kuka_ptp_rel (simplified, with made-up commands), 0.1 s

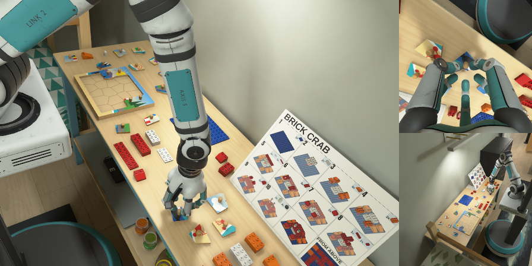R joints 33 39 123 0 18 -101, 408 -229 55, 0 0 -100, 39 92 0, 33, tips 0 -23 147, 24 -7 146, 16 21 146, -14 20 147, -24 -8 146. Torso joints 715. Base. Camera 66 -612 792, 50 55 -67, 82 -55 16

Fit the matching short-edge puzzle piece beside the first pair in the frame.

PTP_REL {A1 0.07, A2 1.15, A3 -0.32, A4 -0.01, A5 -0.83, A6 -0.06}
GRIP(25.2)
SET_thumb({thumb_x 0.0, thumb_y 1.7, thumb_z 0.0})
SET_index({index_x -1.7, index_y 0.5, index_z 0.0})
SET_middle({middle_x -0.6, middle_y -0.9, middle_z 0.0})
SET_ring({ring_x 0.8, ring_y -1.2, ring_z 0.0})
SET_little({little_x 1.2, little_y 0.8, little_z 0.0})
